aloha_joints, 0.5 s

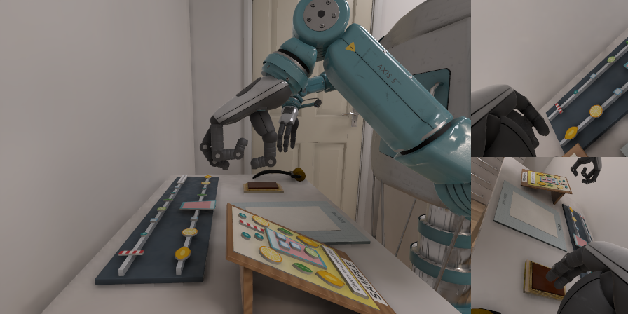R joints 0 87 -9 134 87 -44 -18, 346 -269 121, 0 0 -100, 52 85 0, 79, tips 15 0 125, 21 94 126, 4 94 125. L joints 38 13 -13 113 12 -103 18, 536 209 147, 0 0 -100, -100 0 0, 18, tips 17 -23 106, 17 -69 108, 7 -44 74. Torso joints 297. Base. Camera 554 576 234, -3 -98 -17, -100 3 -1
[0.662, 0.231, -0.234, 1.972, 0.203, -1.800, 0.309, 0.19, 0.017, -0.023, 0.106, 0.017, -0.069, 0.108, 0.007, -0.044, 0.074, -0.001, 1.519, -0.166, 2.346, 1.511, -0.768, -0.317, 0.82, 0.015, 0.000, 0.125, 0.021, 0.094, 0.126, 0.004, 0.094, 0.125, 0.297, 0.000, 0.000, 0.000]

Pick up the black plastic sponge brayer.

[0.786, 0.248, -0.204, 1.749, 0.248, -1.696, 0.232, 0.19, 0.017, -0.024, 0.106, 0.017, -0.070, 0.108, 0.006, -0.044, 0.074, -0.061, 1.527, -0.200, 2.261, 1.790, -0.820, -0.905, 0.83, 0.015, 0.000, 0.125, 0.021, 0.094, 0.126, 0.004, 0.093, 0.126, 0.297, 0.000, 0.000, 0.000]
